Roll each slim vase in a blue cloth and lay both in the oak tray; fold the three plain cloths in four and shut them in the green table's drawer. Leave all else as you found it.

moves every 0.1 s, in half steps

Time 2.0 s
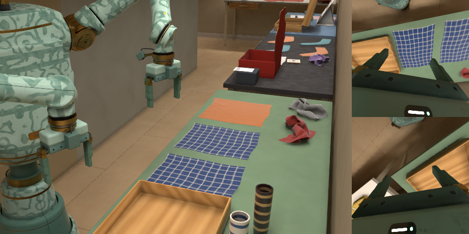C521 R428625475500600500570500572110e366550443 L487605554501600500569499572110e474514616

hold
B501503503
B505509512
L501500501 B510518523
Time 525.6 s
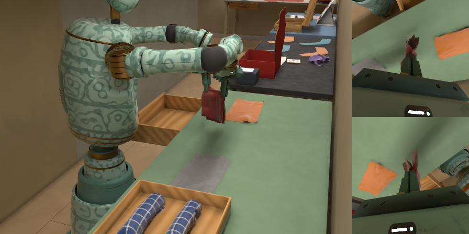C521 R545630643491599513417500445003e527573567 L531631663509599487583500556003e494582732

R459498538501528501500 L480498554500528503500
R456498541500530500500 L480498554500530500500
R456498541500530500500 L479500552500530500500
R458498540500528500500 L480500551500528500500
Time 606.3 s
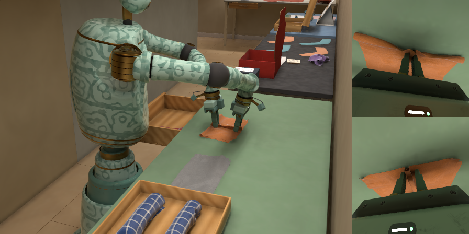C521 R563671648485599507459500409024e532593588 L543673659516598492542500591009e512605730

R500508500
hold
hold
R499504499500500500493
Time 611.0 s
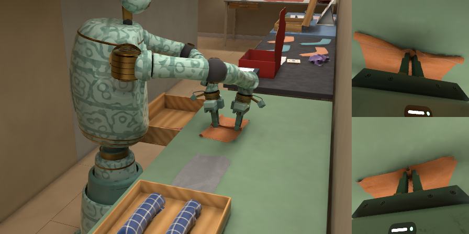C521 R563671648484599496459490409012e531591598 L543673659516598492542500591009e512605730

R497506500531502497509 L499506501500500500510
R497506500518500499500
R497504500506500500510
R499504501500500500507 L499506501501500501497
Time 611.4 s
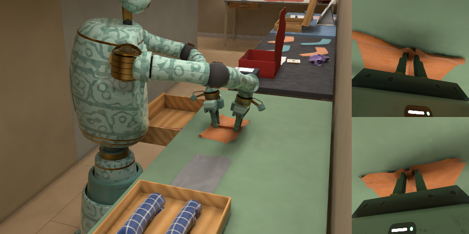C521 R563671648485599508458501409023e532593588 L543673659516598492542500591018e511605730

hold
hold
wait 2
R500504500500500500509 L497504500500500500510
hold
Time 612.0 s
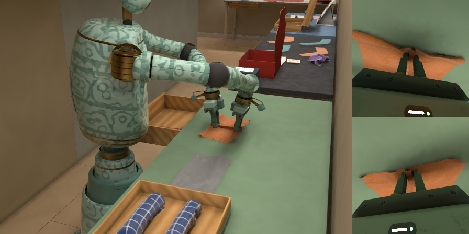C521 R563671648485599508458501409027e532593588 L543673659516598493542500591020e512605730

hold
hold
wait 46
R500504500499500501509 L500506500500500500509
hold
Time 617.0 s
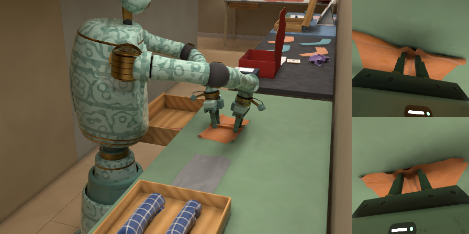C521 R563671648485599508458501409038e532593588 L543673659516598493542500591034e512605730

hold
hold
R500504500500498500509 L499504501500500500509
hold
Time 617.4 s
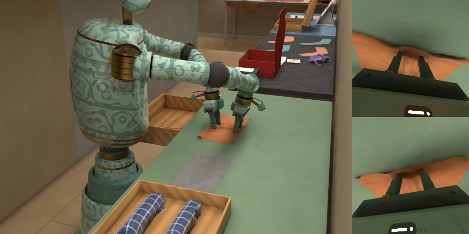C521 R563671648485599508459501409047e532593588 L543673659516598493542500591043e512605730

R499504499500500500509 L500506500500500500508
R500504500
R500504500500500500509 L500504500500500500509
hold
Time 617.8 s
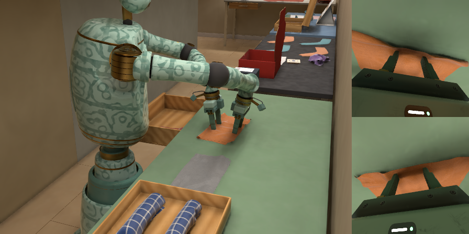C521 R563671648485599508458501409064e532593588 L543673659516598493542500591059e512605730

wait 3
R500496500 L497496500
R499488499500500500496 L497488500500498500497
R499482499 L500482500
R499482499 L500482500500500500500
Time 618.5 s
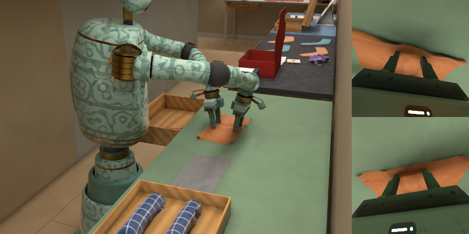C521 R563669648485599508458501409060e532591587 L543671659516598493541500591056e512604730

hold
L500496500
hold
hold
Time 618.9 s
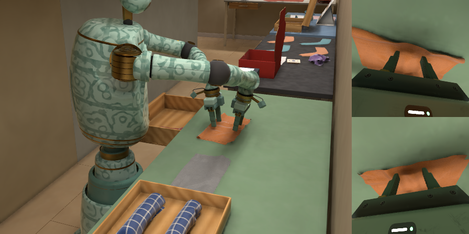C521 R563668648485599508458501409060e532591587 L543669659516598493541500591056e512603730

R497498500 L497500500
hold
hold
hold
R497502500500500500497 L497502497
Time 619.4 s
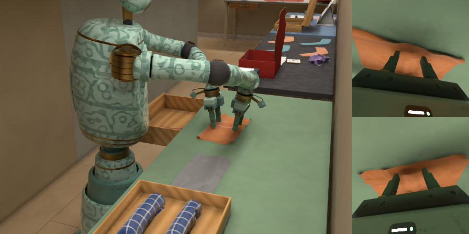C521 R563668648485599508458501409060e532590587 L543669659516598493541500591056e512603730

R494506500 L493504496500502500500
R493508499 L493506496
R494506497500502500500 L493504496
L496502496
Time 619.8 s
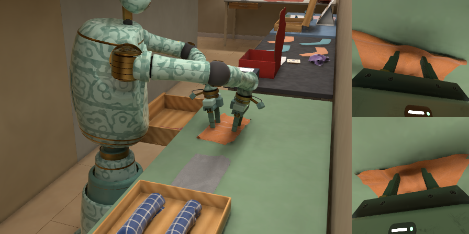C521 R562669648485599508458501409057e532591587 L541671658516598493542500591056e512604730

hold
R499500501
hold
hold
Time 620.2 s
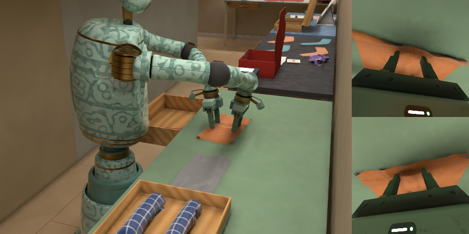C521 R562669648485599508458501409057e532591587 L541671658516598493542500591056e512604730

hold
R499504499 L499504501
R499508499 L499510501
R500512500 L500512500
R500510500 L499510499
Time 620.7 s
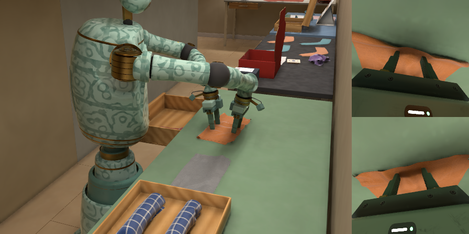C521 R562671648485599508458501409057e532592587 L541672658516598493542500591056e512605729

L499506499
R500506500500500500497
R500506500500500500496
hold
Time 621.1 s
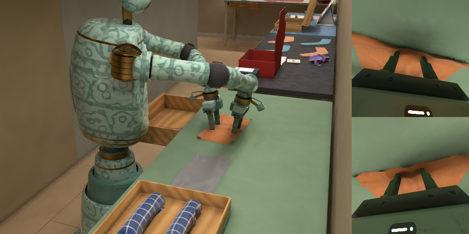C521 R562671648485599507457500410054e532592587 L541673658516598493542500591056e512605729

hold
hold
R499506501501498501492 L500506500500500500492
hold
R499504501501500499500
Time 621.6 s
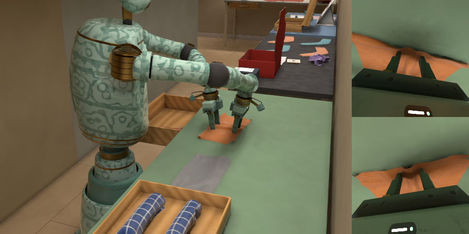C521 R562671648484598508458500409046e532593588 L541673658517598493542500591048e512605729

hold
R500504500500500500493 L499506501501500501493
hold
hold
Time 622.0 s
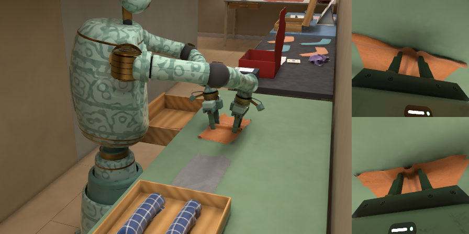C521 R562671648485599507458500409039e532592588 L541673658516598493542500591041e512605729

hold
R500504500500500500493 L499506501500500500492
hold
hold
hold
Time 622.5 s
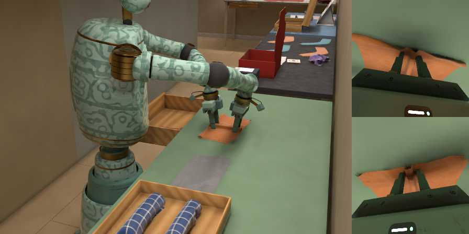C521 R562671648485599507457500409032e532592588 L541673658516598493542500591034e512605729

R499504501503500500493 L500506500500500500493
hold
R499504499500498500500
hold
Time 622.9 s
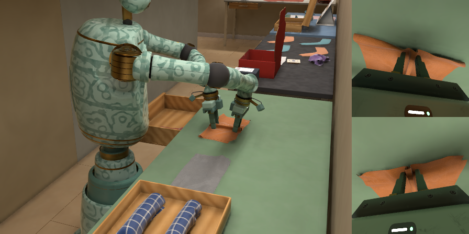C521 R562671648485599508458501409025e532593587 L541673658516598493542500591027e512605729

R499504501500500500494 L499506501500500500493
hold
hold
hold
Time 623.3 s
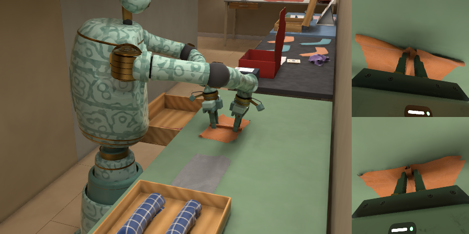C521 R562671648485599508458501409020e532592587 L541673658517598492542500591020e512606729

R500504500500500500492 L499506501501500501492
hold
hold
hold
R499504501500498500494 L500506500499500501495
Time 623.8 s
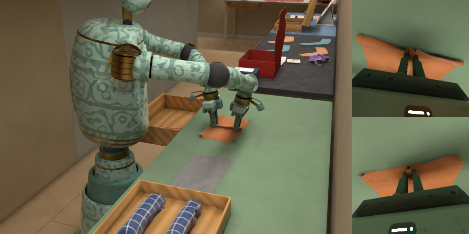C521 R562671648485599508457501410013e532592587 L541673658516598493542500591013e512605729

hold
hold
hold
R500504500501500501494 L499506501500500500494
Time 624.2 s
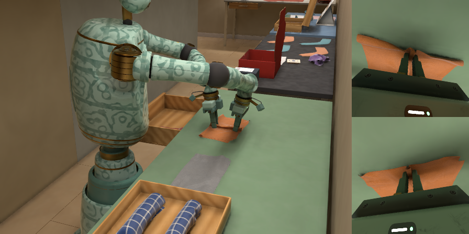C521 R562671648485599507458500409012e532592587 L541673658516598492542500591012e512605729

hold
L499506501500500500495
L499506501500500500495
L499506501501500501495
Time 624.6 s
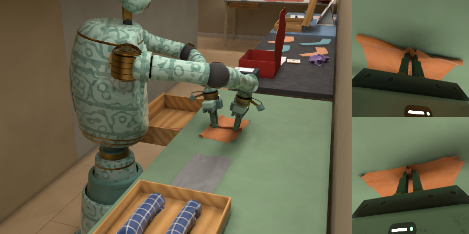C521 R562671648484598508458501409012e532593587 L541673658517598492543500591010e512605730

hold
hold
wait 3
R500504500500500500510 L499506501499498501510
R500504500500500500507 L499506501499498501507
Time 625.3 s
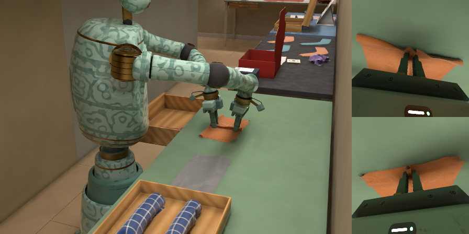C521 R562671648484598508458501409021e532593587 L541673658516598492542500591020e512605729

L499506501500500500500
hold
R497504500500500500497
hold
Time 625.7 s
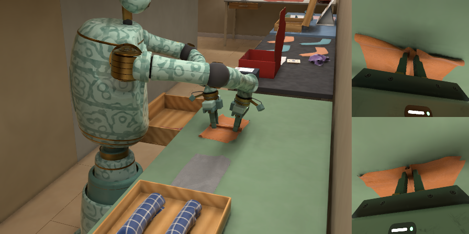C521 R562671648485598508458501409016e532593587 L541673658516598492542500591017e512605730

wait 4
R500504500500500500503
hold
hold
R497504500500500500497
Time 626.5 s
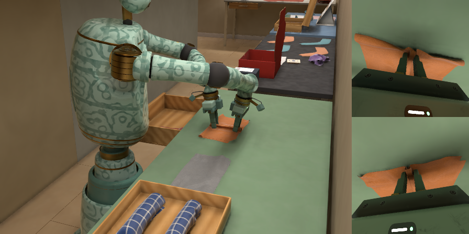C521 R562671648485599508458501409019e532593587 L541673658516598492542500591017e512605730

hold
hold
R500504500
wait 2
R500504500500500500503
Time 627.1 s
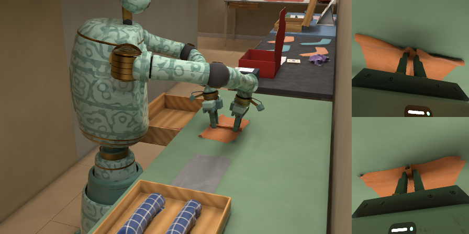C521 R562671648485599508458501409017e532593587 L541673658516598492542500591017e512605730

hold
hold
R499504499500500500497
hold
hold
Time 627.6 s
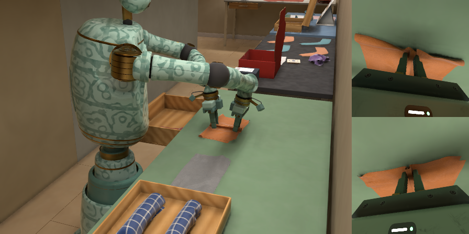C521 R562671648485599508457501410016e532592587 L541673658516598492542500591017e512605730

hold
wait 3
R499504501500498500503
hold
hold
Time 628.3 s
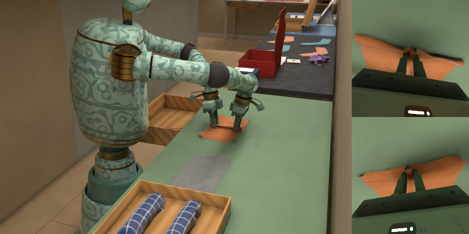C521 R562671648485599508458501409019e532592587 L541673658516598492542500591017e512605730

R499504499500500500497
hold
hold
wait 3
R500504500500500500503
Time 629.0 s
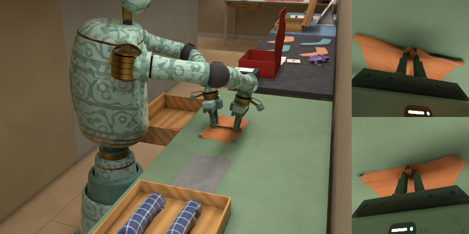C521 R562671648485599508458501409017e532592587 L541673658516598492542500591017e512605730

hold
hold
R500504500501500501497
hold
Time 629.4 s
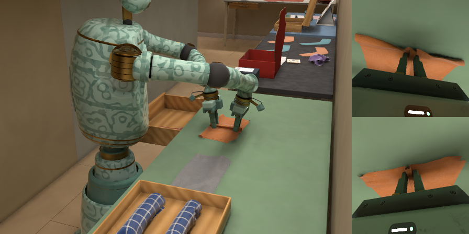C521 R562671648485598508458501409017e532593587 L541673658516598492542500591017e512605730

R497504500500500500500
hold
hold
R500504500
R500504500500500500503
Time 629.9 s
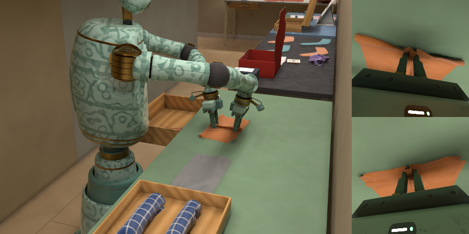C521 R562671648485599508458501409016e532593587 L541673658516598492542500591017e512605730

hold
hold
R499504499500498500507 L499506499501500501507
hold
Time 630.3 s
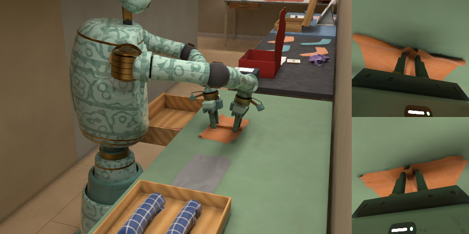C521 R562671648485599508458501409026e532592587 L541673658516598493542500591024e512605729

hold
hold
R500504500500500500508 L499506501500500500508
hold
hold
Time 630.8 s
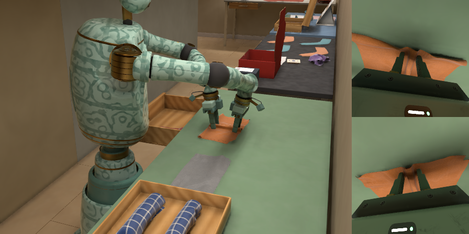C521 R562671648485599508458501409034e532592587 L541673658516598493542500591032e512605729

hold
R499504499500500500508 L500506500500500500508
hold
hold
hold
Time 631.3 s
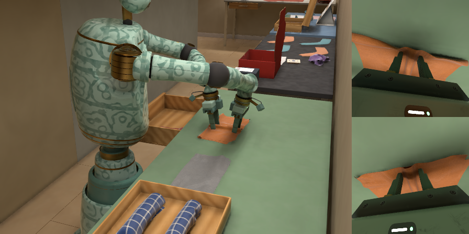C521 R562671648485599508458501409041e532592587 L541673658516598493542500591039e512605729

R499504501501500501508 L499506501500500500509
hold
R499506499500500500500
hold
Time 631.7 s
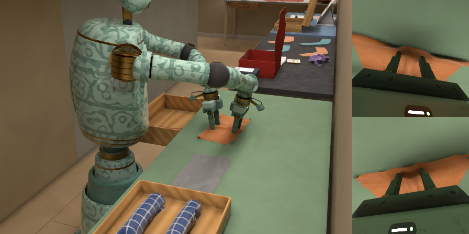C521 R562671648485599508458501409049e532593587 L541673658517598492542500591048e512605729

hold
hold
R499504499500500500507 L500506500501500501508
hold
hold
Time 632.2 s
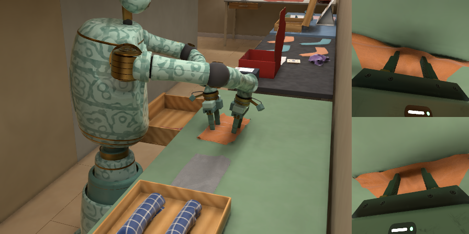C521 R562671648485599507458500409056e532592587 L541673658516598493542500591055e512605729

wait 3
R500500500 L499500501
R500492500 L499492501
R499486501500500500508 L500486503500500500508
R500484506 L501486504
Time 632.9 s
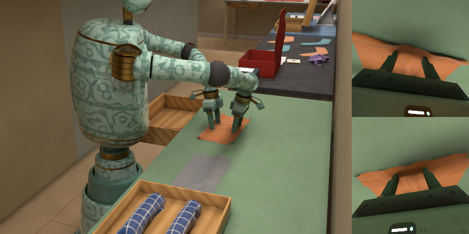C521 R562669648485599507458500409064e532591587 L541671658516598493542500591064e512604730

R501490507500500500509 L501490504500500500509
R503498508 L501496504
R501502507 L501500504
R500500503
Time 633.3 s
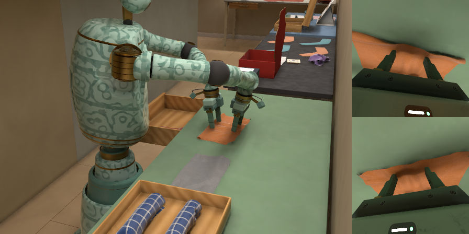C521 R563669650485599507458500409073e532591589 L542670659516599493542500591073e512604730

hold
hold
R500500500
R500502500500500500496 L500502500500500500496
R499506499 L500506500
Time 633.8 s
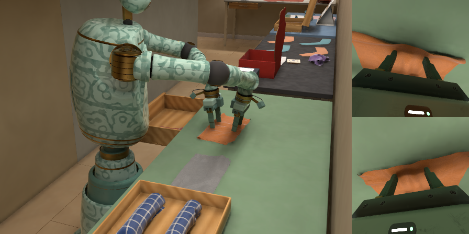C521 R563669650485599507458500409069e532591589 L542671659516599493542500591069e512604730

R499508499 L499508499
R500508500 L497508500
R499508501 L497506500
R497508500 L500508500
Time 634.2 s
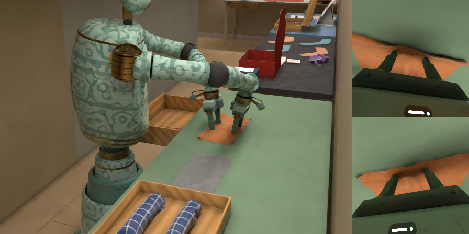C521 R563671650485599507458500409069e532593590 L542672659516599493542500591069e512605730

R499506499 L500508500
hold
hold
hold
R500504500500500500505 L500504500500500500505
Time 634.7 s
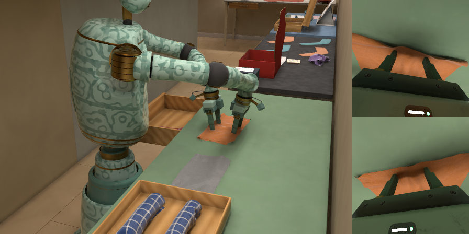C521 R563671650485599507458500409069e532593590 L542673659516598493542500591069e511605730

hold
hold
R499504499
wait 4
R499504499501500501493 L500504500500500500493
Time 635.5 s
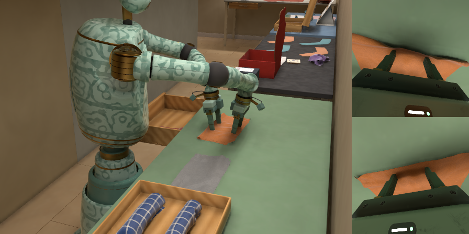C521 R563671650485599507458500409074e532593590 L542673659516598493542500591073e511605730

hold
hold
hold
R500504500501500499493 L500504500500500500493
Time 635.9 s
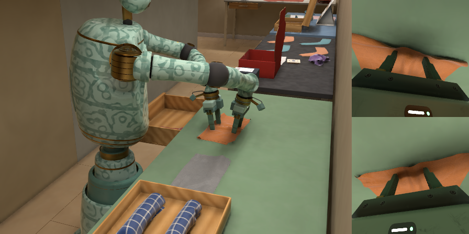C521 R563671650484598508458500409060e532593590 L542673659516598493542500591060e511605730

hold
hold
hold
R500506500500500500493 L499504501500500500493
hold
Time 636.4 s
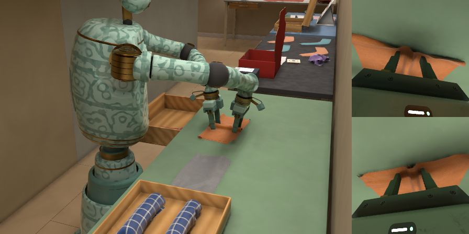C521 R563671650485599508458500409053e532593590 L542673659516598493542500591053e511605730

hold
hold
R500504500500500500492 L500504500500500500493
hold
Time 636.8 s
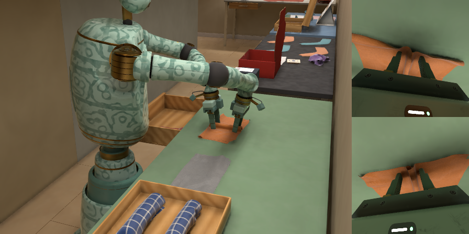C521 R563671650485599507458500409045e532593590 L542673659516598493543500591046e511605730

hold
hold
R499504501503500500493 L499504501500500500492
hold
hold
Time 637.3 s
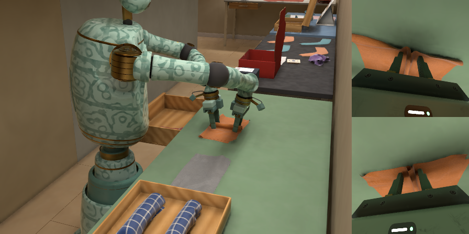C521 R563671650485599508457501409039e532593589 L542673659516598492543500590038e511605730

hold
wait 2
R499504499500500500493 L500504500501498501494
hold
L499504501500500500500
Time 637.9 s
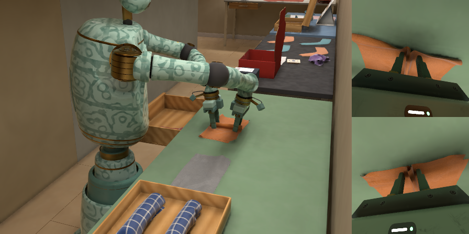C521 R563671649485599508458501409032e532593589 L542673659516598493542500591033e512605730

hold
R499504501500500500494 L499504501500500500493
hold
hold
R500504500
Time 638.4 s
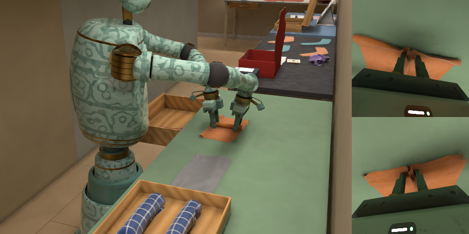C521 R563671650485599508457501409026e532593589 L542673659516598493542500591026e511605730

R500504500500500500492 L500504500500500500493
hold
hold
hold
R500504500501498501493 L499504501501500501492
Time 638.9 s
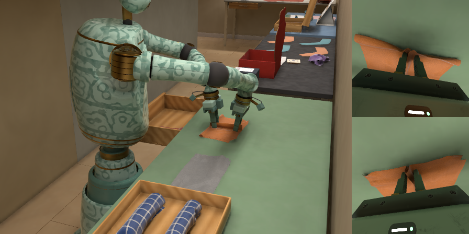C521 R563671650485599508458500409012e532593589 L542673659516598493542500591013e511605730

hold
R500504500500500500500
hold
R500504500500500500495 L500504500499500501496
hold
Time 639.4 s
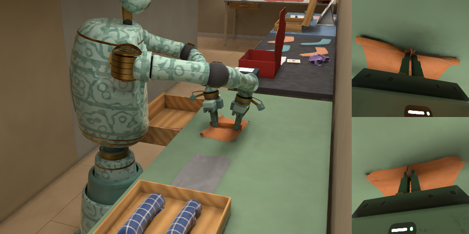C521 R563671650485599508458500409006e532593590 L542673659516598493542500591008e511605730

L499506501500500500500
hold
R500504500500500500495
hold
